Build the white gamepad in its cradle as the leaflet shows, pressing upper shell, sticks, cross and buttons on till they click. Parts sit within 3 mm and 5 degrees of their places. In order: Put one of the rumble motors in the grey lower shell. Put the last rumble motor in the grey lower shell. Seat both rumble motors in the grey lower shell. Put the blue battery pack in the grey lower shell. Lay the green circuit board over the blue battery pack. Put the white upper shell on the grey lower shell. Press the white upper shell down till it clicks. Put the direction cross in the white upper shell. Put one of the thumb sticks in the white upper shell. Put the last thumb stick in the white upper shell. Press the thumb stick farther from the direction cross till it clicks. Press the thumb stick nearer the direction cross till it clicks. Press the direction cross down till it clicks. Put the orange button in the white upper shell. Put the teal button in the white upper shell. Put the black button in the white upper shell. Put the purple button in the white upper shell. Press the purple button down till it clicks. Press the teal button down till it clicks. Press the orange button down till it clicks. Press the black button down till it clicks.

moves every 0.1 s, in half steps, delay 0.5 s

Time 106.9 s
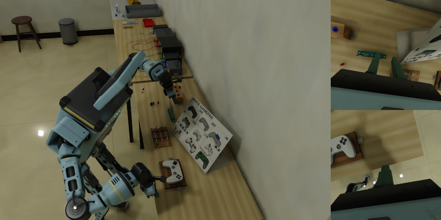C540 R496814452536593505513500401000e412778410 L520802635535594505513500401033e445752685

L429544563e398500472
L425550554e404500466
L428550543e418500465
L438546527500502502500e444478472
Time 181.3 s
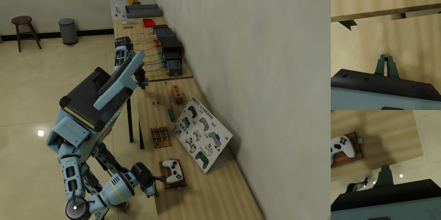C540 R496814453536593505513500401000e412779410 L459836719507592539598500480009e432715676

L541486409494500502500
L555490418492502501500
L570494425490504503500
L576498426490504503500
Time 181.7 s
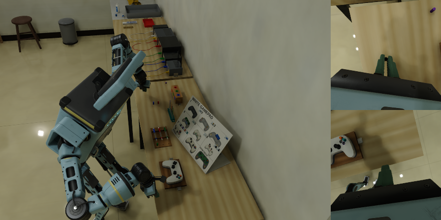C540 R496814452535593505513500401000e412779410 L464830699508591540598500480009e426711674

L572500421488502503500
L567500417488502501500
L561500413488504501500
L555500408490506501500
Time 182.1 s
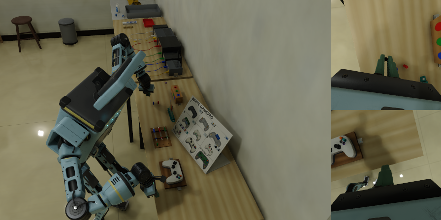C540 R496814452536593505513500401000e412779410 L475827680508593536598500479009e433713675

L552500406490506501500
L548500401492508501500
L542498403494512502500
L538496401494516502500
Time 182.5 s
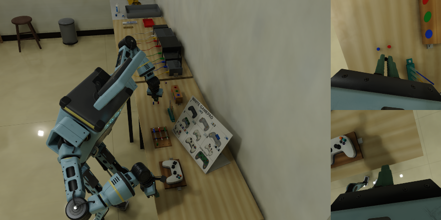C540 R496814452536593505513500401000e412779410 L491827662506596528597500477009e444722679

L534494400494520502500
L528494400496522502500
L522494397498526500500
L516492395500530498500
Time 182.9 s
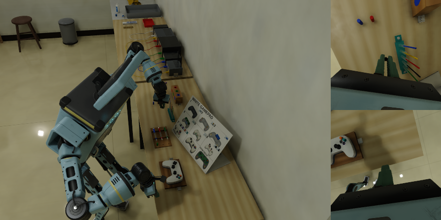C540 R496814452536593505513500401000e412779410 L502827641506598521596500471009e458736680

L510490394500532498500
L504492398502534500500
L498492398502536498500e570572423
L492492401500536498500
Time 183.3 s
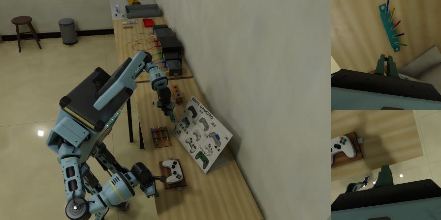C540 R496814452536593505513500401000e412779410 L509826619508598517590500456009e473756676

L487494409500534496500e554538422
L485496417502534496500e554514428
L484496423502536496500e552494432
L492498423502536494500e550484432
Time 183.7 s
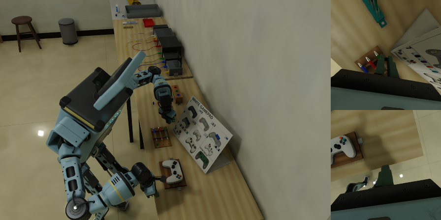C540 R496814452536593505513500401000e412779410 L511824599512598515578500438009e486772666

L504498420500536494500e546478429
L517498415500534494500e540484425
L525498412502534494500e534492422
L527498410503536492500
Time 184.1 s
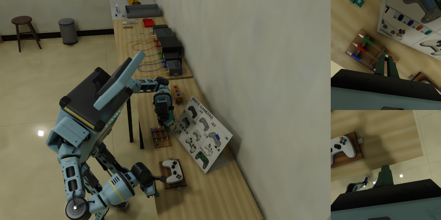C540 R496814452536593505513500401000e412779410 L508823577519598512556499417009e502779644

L527498408501536492500
L527500406501534492500
L527500406501534492500
L526500402501536492500
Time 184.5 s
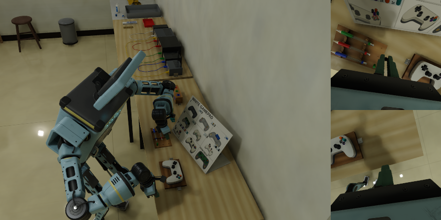C540 R496814452535593505513500401000e412779410 L510823559526596507532499405009e511776628

L526502398500536494500
L526504396498532494500
L526506396498530494500e498490426
L524516404498528494500e495492431
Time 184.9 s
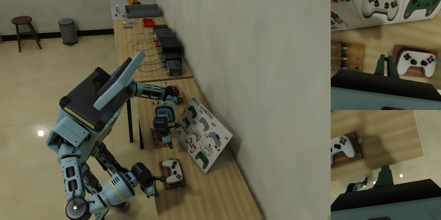C540 R496814452535593505513500401000e412779410 L516823538532595501505499400009e515776610

L521524417496524494500
L513532443496516496500
L506530476
L502524496
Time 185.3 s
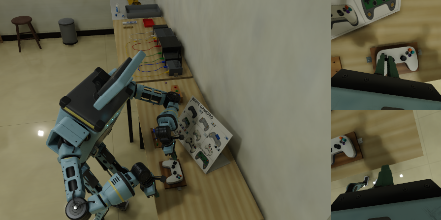C540 R496814452535593505513500401000e412778410 L522824516535593493479500402009e515774593

hold
L500504500
L500502500500500500500
L500500502
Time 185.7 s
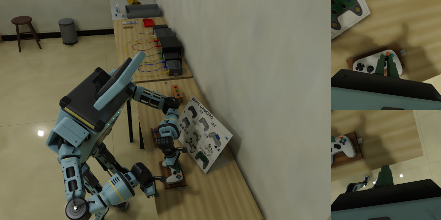C540 R496814452536593505513500401000e412779410 L526829500537592486465500406009e513776584

hold
hold
hold
L498502500
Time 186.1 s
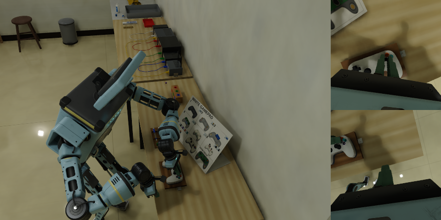C540 R496814452536593505513500401000e412779410 L526831500537592486465500406009e513777584

L498504502
L498504502
hold
L500502500
L500504500
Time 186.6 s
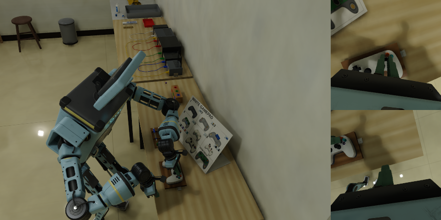C540 R496814452536593505513500401000e412779410 L526831500537592486465500406009e513777584

L500506500
L500508500
hold
hold
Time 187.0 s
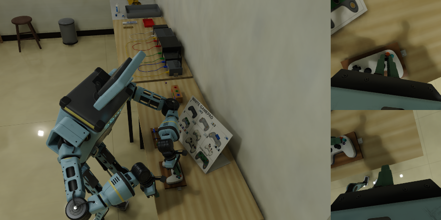C540 R496814452536593505513500401000e412779410 L525832500537592486465500406009e513777584

hold
L500500500500500500514
hold
hold
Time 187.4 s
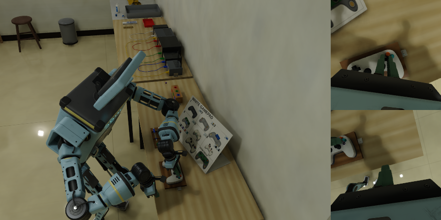C540 R496814452536593505513500401000e412779410 L525833500537592486465500406009e513778584

hold
hold
hold
L500492500
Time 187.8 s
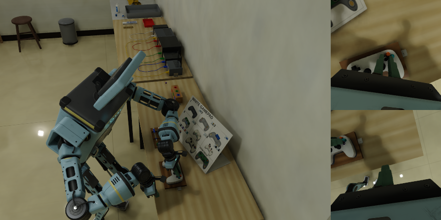C540 R496814452536593505513500401000e412779410 L525833500537592486465500406023e513778584

L500480500
L499462514500498500500
L497448540500494500500
L495440564500488500500
L496438580500486500500
L493440590500484500500
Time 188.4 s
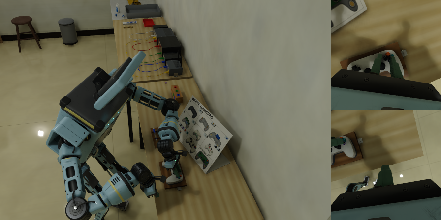C540 R496814452536593505513500401000e412779410 L525831500537592486465500406023e513777584

L493440594500482500500e508468573
L493444594502482500500
L494446596502482500500
L494456600500482500500e493474584
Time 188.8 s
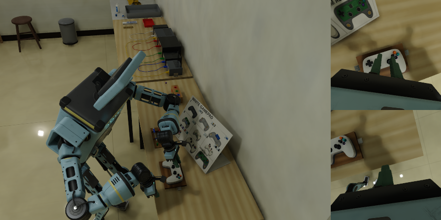C540 R496814452536593505513500401000e412779410 L524819513538592488472500404023e516772595

L492464606500482500500e489458593
L492476608502482502500e480460595
L491486610502482502500e470478598
L497494610500480500500e460490599
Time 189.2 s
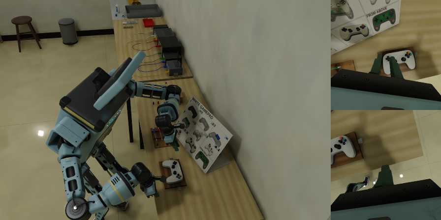C540 R496814452536593505513500401000e412779410 L523807531540591493483500401023e517767607

L507498609500480500500e450494598
L520500606502480500500e444492596
L528502605502480500500e439490589
L530502607502480500500e433490583
